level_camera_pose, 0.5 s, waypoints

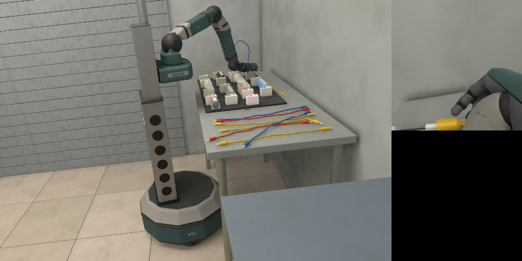R 352 492 2175, 15 50 85, 99 -7 -14, 16, tips 15 25 124, 15 69 125, 7 44 74. Base. Camera 1371, -4 39 92, 100 10 0
R588623794515550585599493486016t500500500i500500500m500500500 B500500500

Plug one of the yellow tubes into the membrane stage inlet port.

R588623794516550585599493486003t501511498i501492499m500500497
